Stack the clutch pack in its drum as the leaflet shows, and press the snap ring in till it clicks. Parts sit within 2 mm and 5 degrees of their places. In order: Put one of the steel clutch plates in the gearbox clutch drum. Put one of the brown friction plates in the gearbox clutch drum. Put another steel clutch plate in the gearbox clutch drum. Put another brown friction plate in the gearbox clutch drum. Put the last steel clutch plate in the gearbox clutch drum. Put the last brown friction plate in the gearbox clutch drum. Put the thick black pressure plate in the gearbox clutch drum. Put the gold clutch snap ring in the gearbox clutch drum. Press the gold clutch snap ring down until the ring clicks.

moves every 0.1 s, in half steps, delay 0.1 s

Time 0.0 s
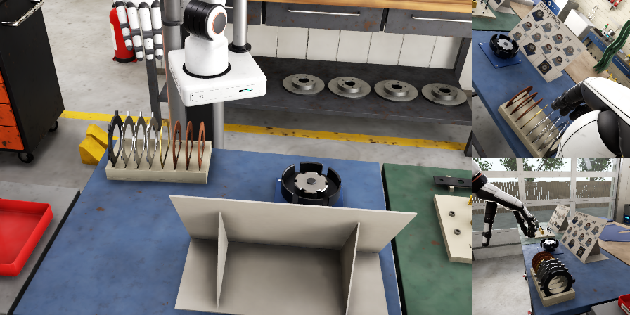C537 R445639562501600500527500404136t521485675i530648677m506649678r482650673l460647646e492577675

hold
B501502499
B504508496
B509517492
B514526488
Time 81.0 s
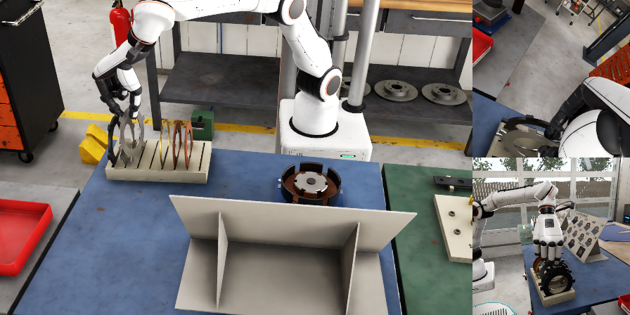C537 R432669521513599496406513530002t521549676i523583678m509562606r486557594l470555585e532622585

hold
R502498502
Rt500502500i500499500
Rt500504500i500496500
Rt500504500
Rt500504500i501496500
Rt500504500i501496500
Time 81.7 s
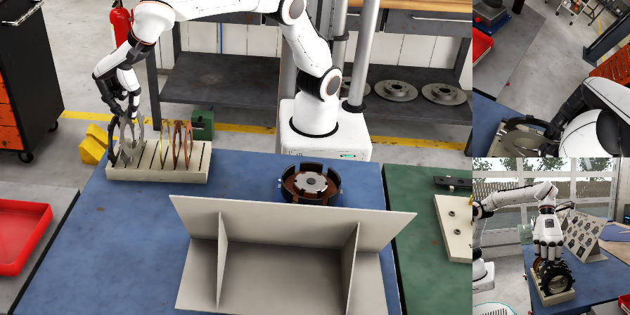C537 R432669520513599496406513530000t522552676i523580678m509562606r486557594l470555585e532622585

Ri501496500
Rt500504500i500496500
Rt499500500i499500500
Rt501510496i502489496m500500498r500500498l500500498
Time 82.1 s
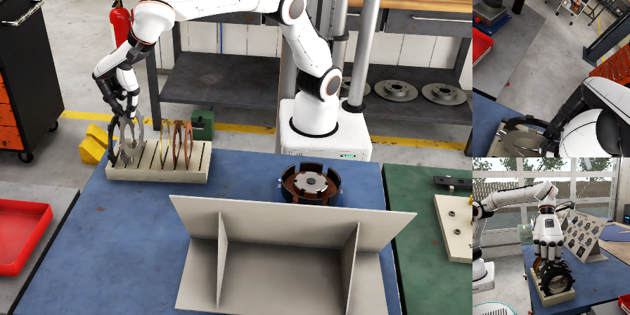C537 R432669521513599496406513530000t522556677i523577679m509562606r486557594l470555585e532622585

Rt502521492i504478491m500499495r500500496l501500496
Rt503529487i505471486r500500496l501501496
Rt503528488m500500495r500500496l501501496
Rt503528488m500500495r500500496l501501496
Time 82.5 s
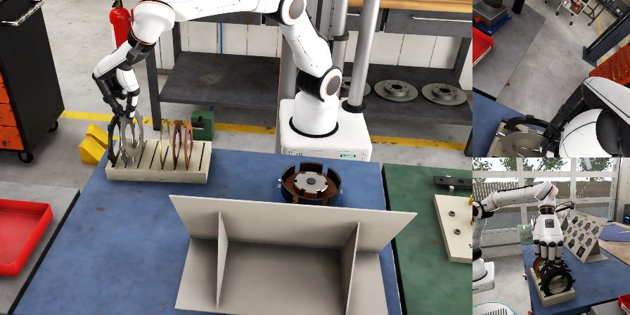C537 R432669520513599496406513530000t522558675i525574678m509561601r486557590l470556581e532622585

Rr500500496
Rm500500496r500501496l501501497
Rm500500496r500501496l500501497
hold
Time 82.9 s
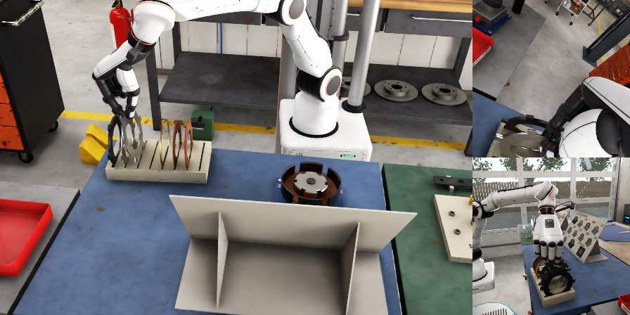C537 R432669520513599496406513530000t522558675i526574678m509561595r486558585l470557577e532622585

Rm500500496r499501496l500501497
R500496502
Rt503528489m500501497r499501497l500501498
hold
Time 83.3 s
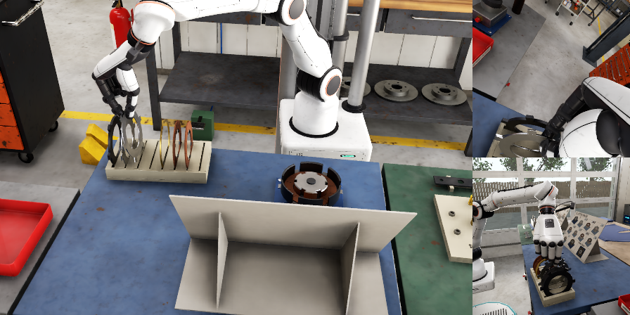C537 R432669520513599496406513530000t522558676i526574678m509562591r486559581l469558573e532622585

Rm500502499r500502499l500501499
hold
R502488502
R502474502
R502452502
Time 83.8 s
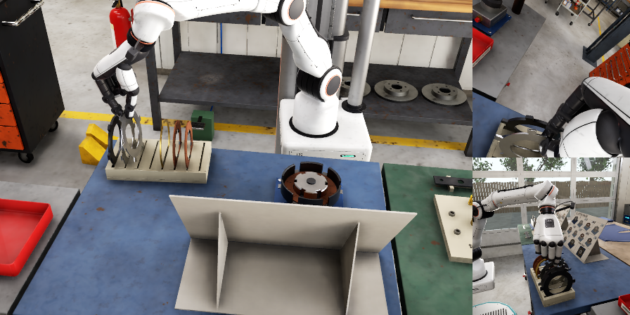C537 R432669521513599496406513530000t522558676i526575678m509564589r486560580l469560572e532622585

R502430502500502500500
R505420503t504527488r499501499
R509424505
R513432506
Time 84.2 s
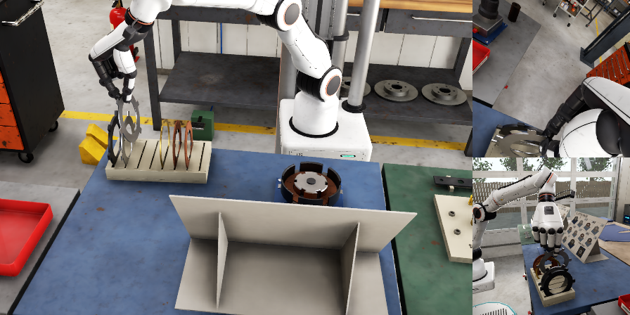C537 R432655521512599496406513531000t522558676i526575678m509564589r486560580l469560572e529625581

R539444504500500498500
R571456500499502496500
R593466497497504492500
R594480495494508489500
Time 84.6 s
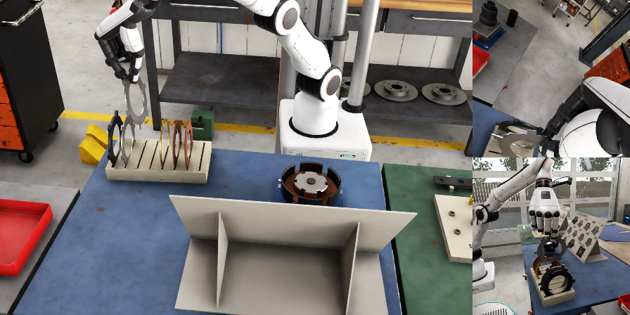C537 R440642521513599495406514532000t523558676i526575678m509564589r485561579l469560572e530626580

R590492491493512485500
R589496489491514481500
R585500488490516477500
R581502489490520473500
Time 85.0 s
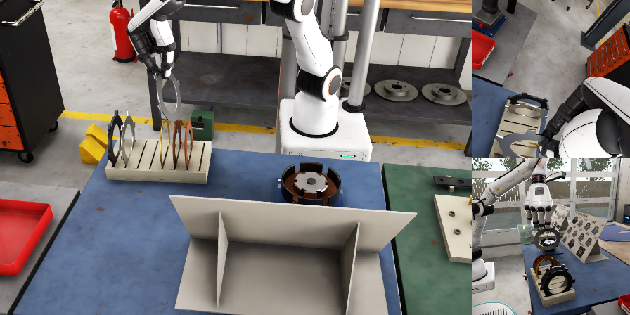C537 R460639518521597488411524538000t523558676i526575678m509564589r485561579l469560572e539619585

R579506487487520472500
R577508487487520472500
R575510488487520472500t505527488
R575512486487522472500
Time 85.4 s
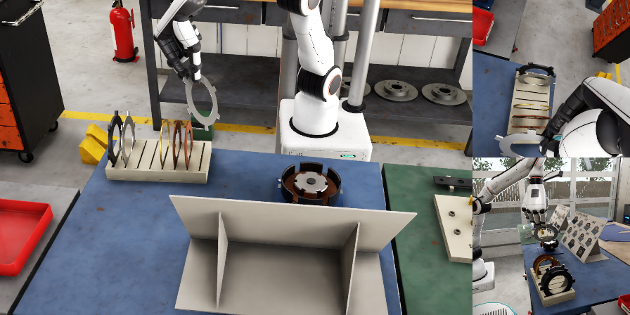C537 R478640514535590474424544548000t523558676i526575678m509564589r485561579l469560572e543616588

R575514486487522472500
R574516484485522472500
R572518484485520472500
R574520482487520472500
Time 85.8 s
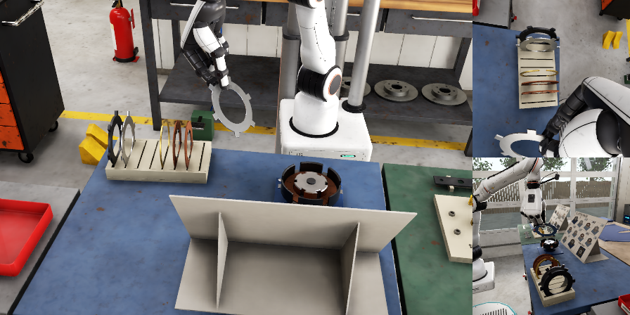C537 R494643510547578458443563554000t523558676i526575678m509564589r485561579l469560572e549613594

R574520480488520474500
R575522477488520476500
R579526477488520476500
R581528472488518478500
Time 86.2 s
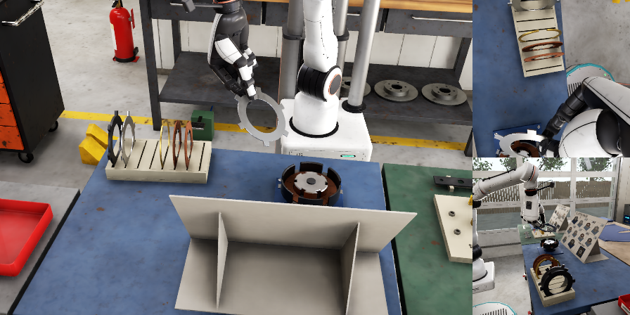C537 R511646504553564444465577554000t523558676i526575678m509564589r485561579l469560572e556610601

R580530469491514483500
R580534467491512485500
R573536466494508489500
R567536465497504494500
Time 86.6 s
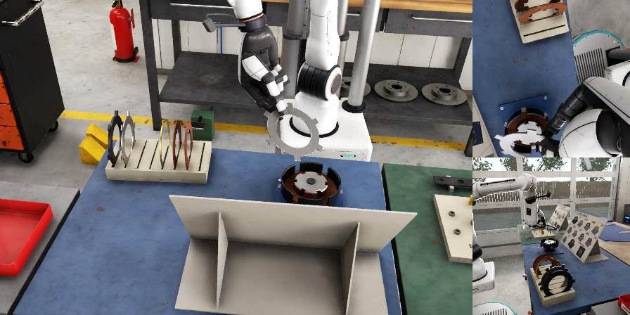C537 R528653497553552433482584551000t523558676i526575678m509564589r485561579l469560572e563608608

R552530469
R535522480500502498500
R517510491t506527489
hold
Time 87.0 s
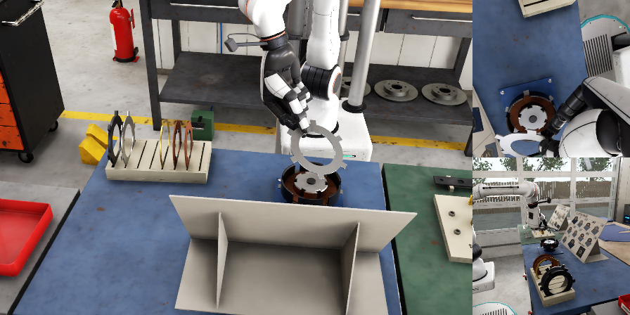C537 R540659490553550432485585551000t523558676i526575678m509564589r485561579l469560572e565608609

R500500500
hold
hold
hold
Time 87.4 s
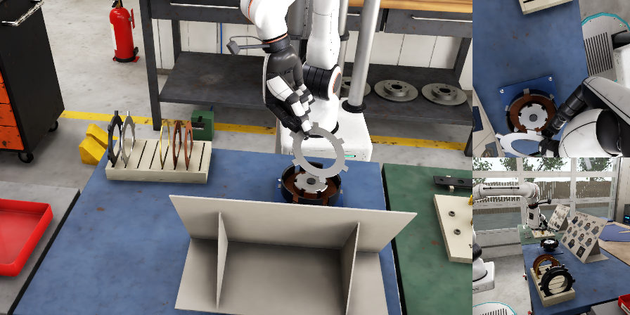C537 R540660489553550432486585551000t523558676i526575678m509564589r485561579l469560572e565608609

hold
R498500502
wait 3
R500506500t506526489i502474488m500500499
R498516500498498500500t506522491i502478490
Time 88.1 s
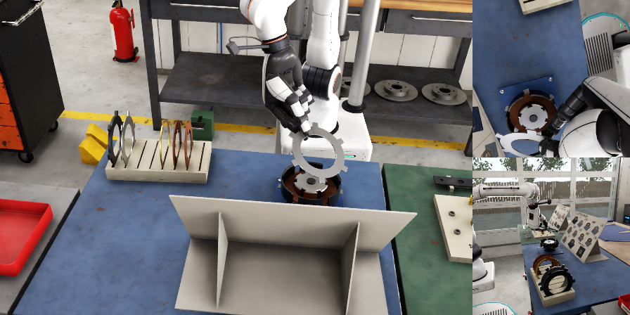C537 R540660490553550432486585551000t523558676i526575678m509564589r485561579l469560572e565608609

R498526502t505519493i501480492
R499532504500496502500t504517494i499481492
R499536504500496502500t503516494i497482492
R495538505500496502500i501485494
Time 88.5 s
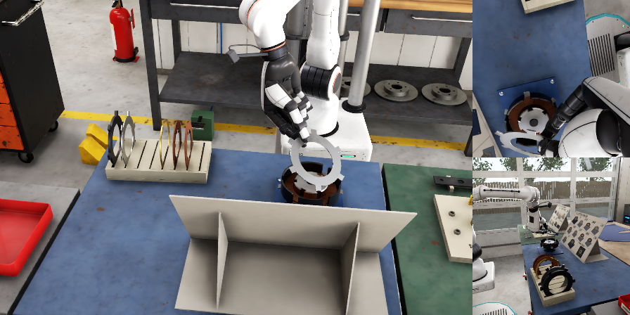C537 R540666490554550432484585550000t524557676i526575678m509564589r485561579l469560572e565608609

R495536507t505515495i501486495
R495534507500498502500i502487495
R493534507
R493532509500500500500t505514495i502487495
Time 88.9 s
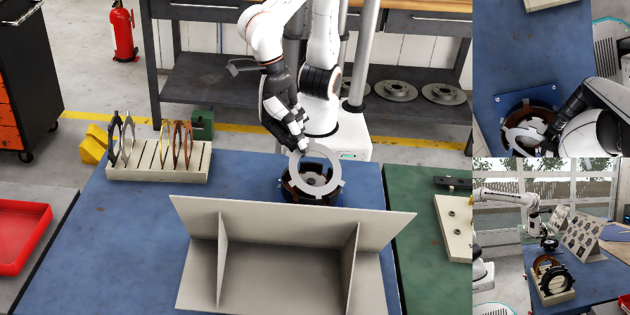C537 R539674491555551434482585550000t524557676i523575678m509564589r485561579l469560572e564608609

R493528509t504514495
R493524507
R495522505
R496518503
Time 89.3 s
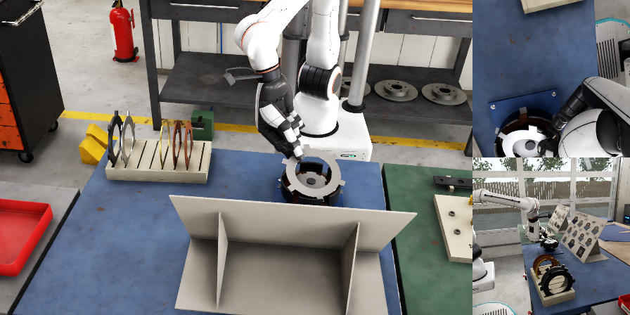C537 R538680492556550434482585549000t524557676i523575678m509564589r485561579l469560572e564608609

R498514500t503513496
R498508500
R500502500
hold
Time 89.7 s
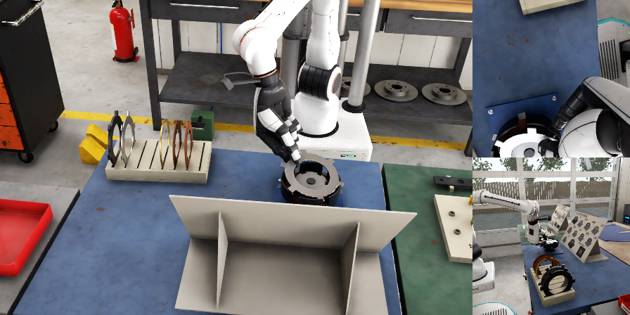C537 R537684493556550434482585549000t524557676i523575678m509564589r485561579l469560572e564608609

hold
R500500500498500498500t504521492i504479491m500500501r500500501l501499501
R498500502493500495500t504527488i505472487
R499500504486500488500t504528488
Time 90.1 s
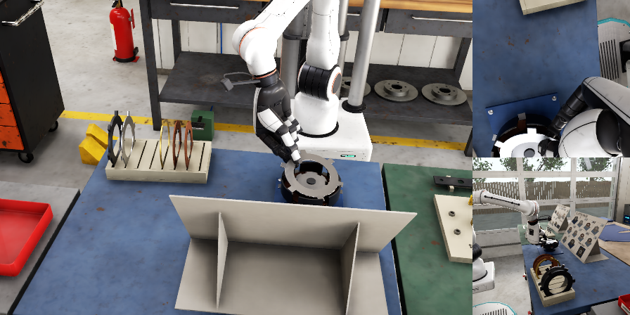C537 R536684493556550434482585549000t523557676i523575678m509564589r485561579l469559572e564608609

R497498505479500481500i505471486r500501499
R497496505474500480500l500501499
R499496504474500480500
R501494504477500482500
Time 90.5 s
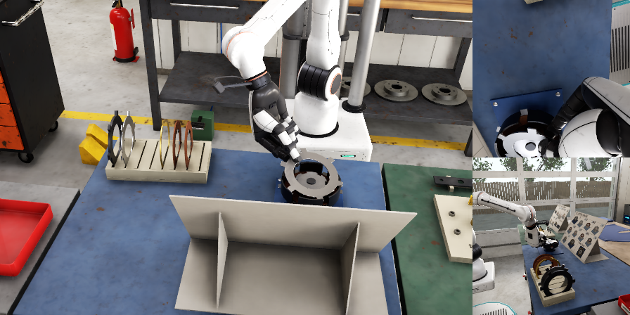C537 R536683493561533428493593536000t523558676i523575678m509564589r486561580l469559573e564608611

R500492502479500483500
R500490502484500487500
R500492500488502490500
R500494500493502493500
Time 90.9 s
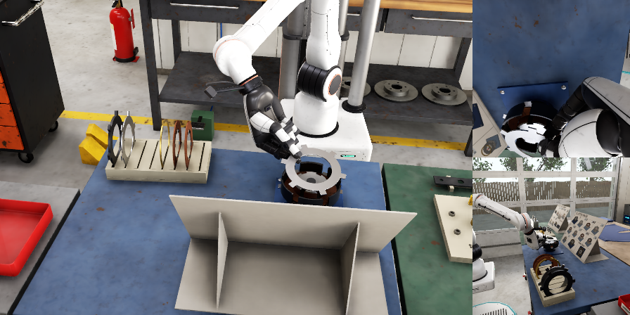C537 R536680493564513424505598521000t524558676i523575678m509564589r486561579l468560572e564608611

R500494502495500495500
hold
hold
hold
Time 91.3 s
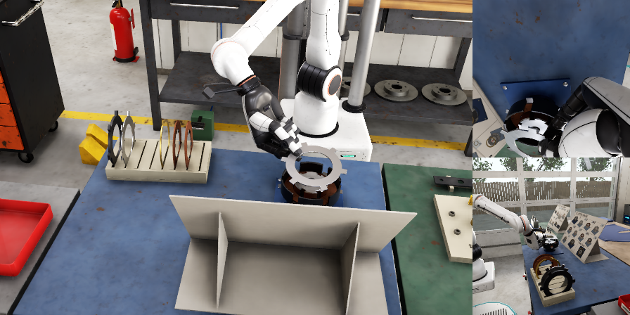C537 R536679493564508424509598517000t524558676i523575678m509564589r486561579l468560572e563608611

R502498498497504509500
R504496497495506517500
R506498499493508521500t503528489m500500499
R504502497495508521500
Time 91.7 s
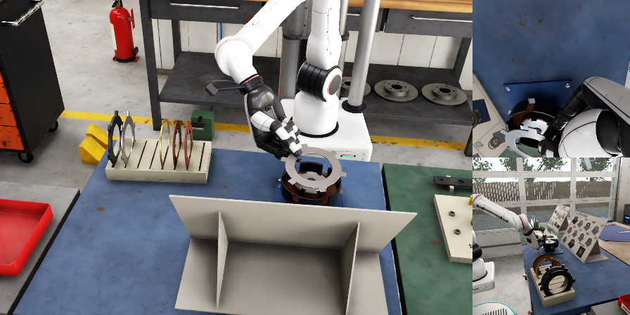C537 R537679493562510422503599515000t524558676i523575678m509564589r486561579l468560572e566608613

R502506500498506514500
R500508500501502506500
R502508500507500505500
R502504500511500508500t502528488
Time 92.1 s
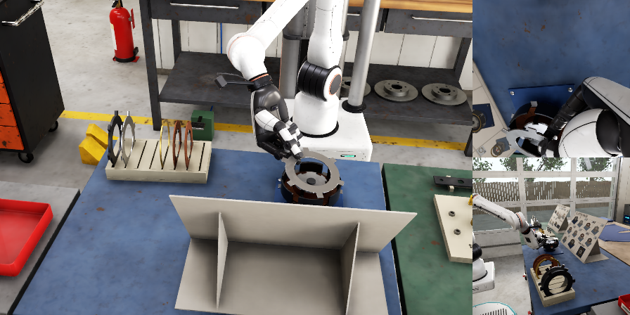C537 R537681492558515420493599514000t524557676i523575678m509564589r486561579l468560572e570607617

R502502500514500512500
R500502500516500513500
R500502500517500515500
R502502500519500515500
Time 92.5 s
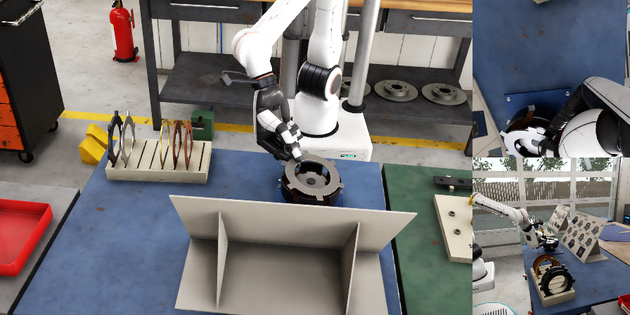C537 R537683492556528422485596524000t523558676i523575678m509564589r486561579l468560572e570607618

R502500498519500515500
R500500498516500513500
R500500500512500510500
R502500500507500507500
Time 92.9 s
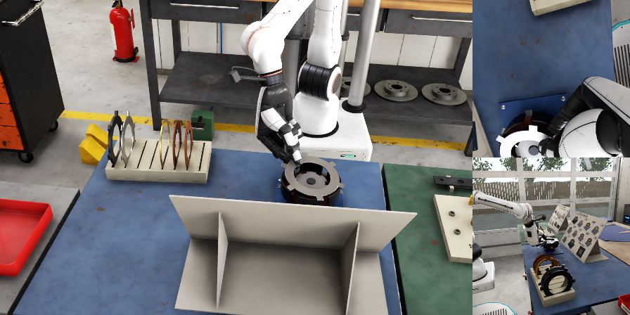C537 R537684492552544427474590536000t523558676i523575678m509564589r486561579l468560572e569607617

R500500500505500503500
hold
Rt501526489i506470486
hold
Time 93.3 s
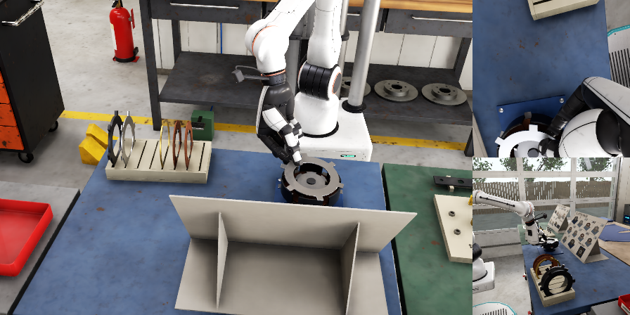C537 R537684492550549428472587539000t523559676i523576678m509564589r486561579l468560572e569607616

Rt499498499i500499500l502500500
Rt500488500i500499500
Rt501489500i500499500
Rt502486500
Rt498483501
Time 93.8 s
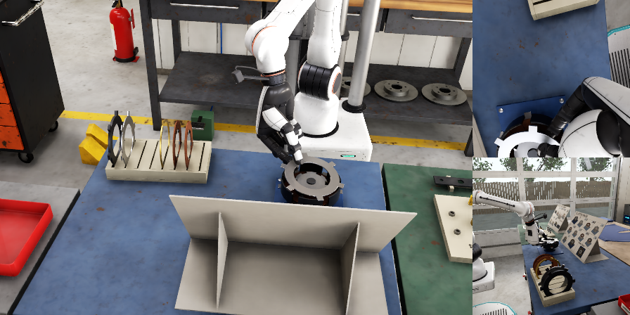C537 R537684492550549429471587539000t523550676i523576678m509564589r486561579l469560572e569607616

Rt496483501
Rt496490501
hold
hold
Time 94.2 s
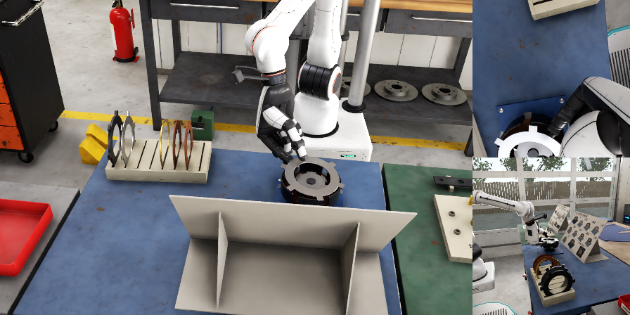C537 R537684492550549429471587540018t520531677i523577679m509564589r486561579l470560572e569607616

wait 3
R497500507
R492502513
R485502521
R480502526
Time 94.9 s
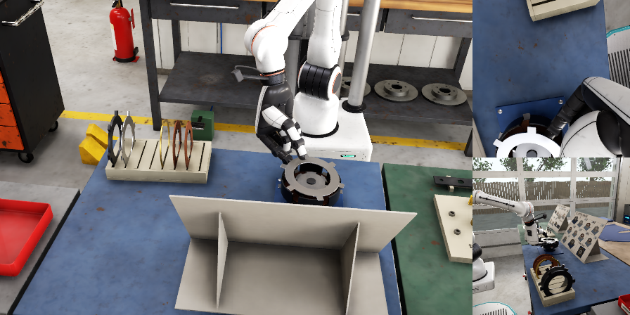C537 R536685493550549429471587539018t520531677i523575678m509564589r486561579l470560572e569607617

R477498530
R476490528
R489468510501496504500i500501500
R504452489500488512500
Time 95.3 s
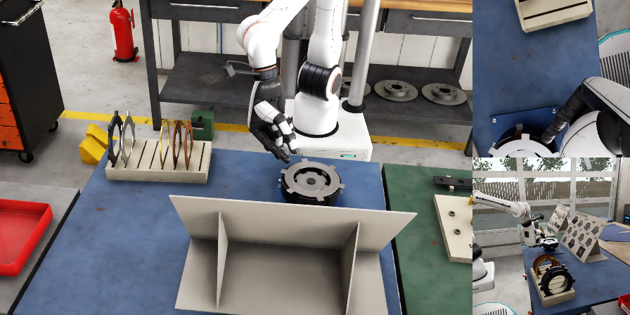C537 R531684499550548428471587539017t520531677i523575678m509564589r486561579l470560572e570608619

R514458477498476527500
R518472473496464537500
R518480473495458541500
R514486475495458543500
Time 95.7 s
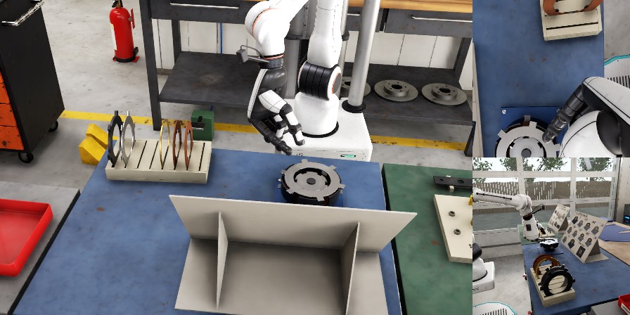C537 R533676496553557437450581531018t520531677i523575678m509564589r486561579l470560572e570608619

R514488477495458543500
R516488477495458543500
R517490479493458544500
R517492481493460544500
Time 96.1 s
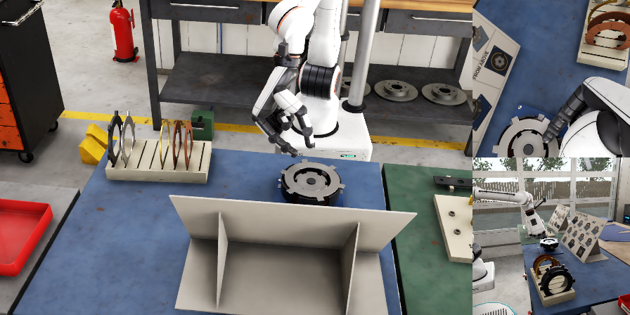C537 R536675492550571450423562510018t520531677i523575678m509564589r486561579l470560572e570608620

R517492481493460544500
R517494481493458544500
R519496481495458543500
R521496478495458543500
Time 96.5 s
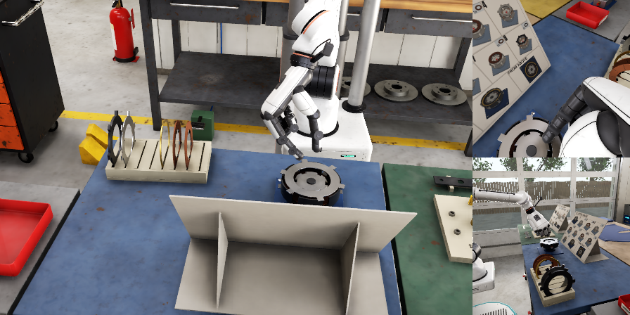C537 R539674487537585463407529476018t520531677i523575678m509564589r486561579l470560572e571608624

R522498476494462539500
R523502478493466534500
R519506481494476523500
R516508485496488513500
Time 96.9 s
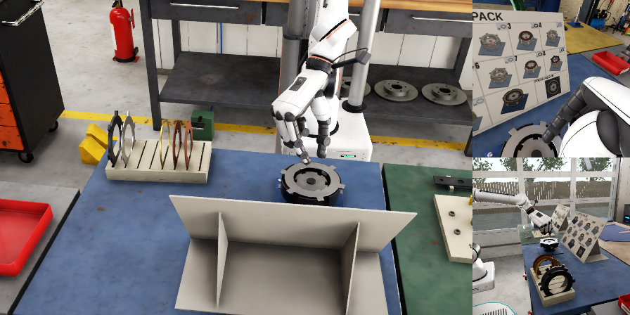C537 R543674482519593469414500448018t520531677i523575678m509564589r486561579l470560572e570608625

R509506492
R502502500498498500500
hold
hold
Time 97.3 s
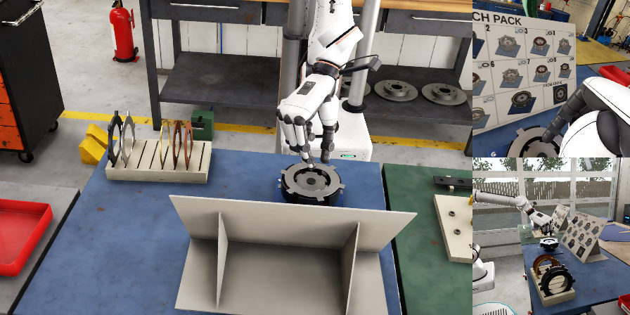C537 R545675480515594469418494443018t520531677i523575678m509564589r486561579l470560572e570608625

hold
hold
R498500500
hold
R498500500
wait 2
Ri500501500l500501500
Rt500490501i498516502m500501505r500499501
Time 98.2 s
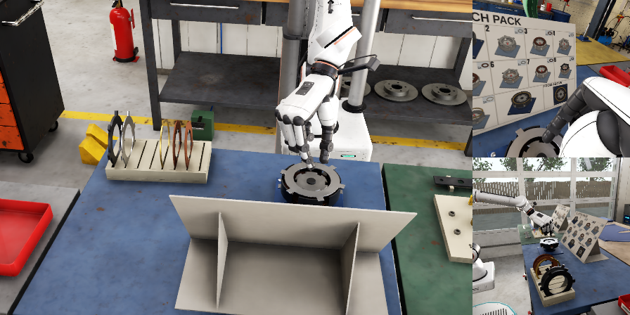C537 R545675480516594468418494443018t520531677i523575678m509564589r486561579l470560572e570608625

Rt497464500i496555499m498508535r499497520l502495505
Rt501436487i501587484m496546564r497519561l502496540
Rt501434475i506583472m495605555r495579574l495536573
Rt501458477i504553471m498607522r492620541l486603554
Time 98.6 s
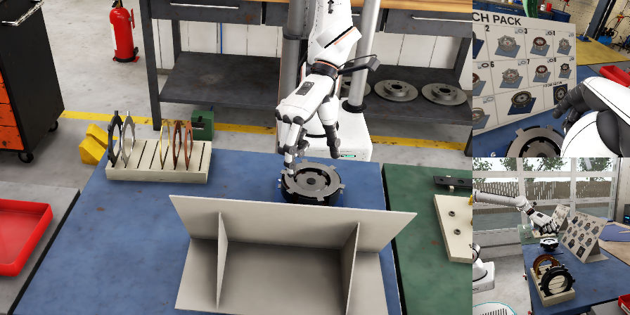C537 R545675480516594468418494443117t520480672i522648671m506589645r484565626l472552599e570608625

Rt501479483i506522483r500593505l482617505
Ri504508493m501523492r502549484l491579469
Rt502496495m501509495r503516491l499528475
Rr501509494l502509489
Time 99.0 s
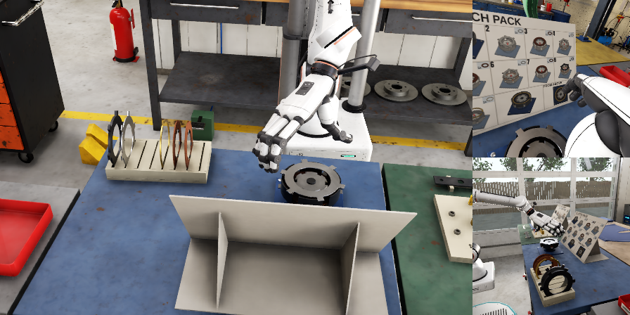C537 R545675480515594468418494443136t521448650i529684648m505681651r482680647l454675622e570608625

R500502502t500504502i500497504m500497504r500499504l504496505
R503510504t500509507i500491510m500490511r500491511l503491510
R505520503500502500500t500512511i500488512m500488512r500488512l503490512
R505526503t500512511i500487512m500488511r500487512l502490510
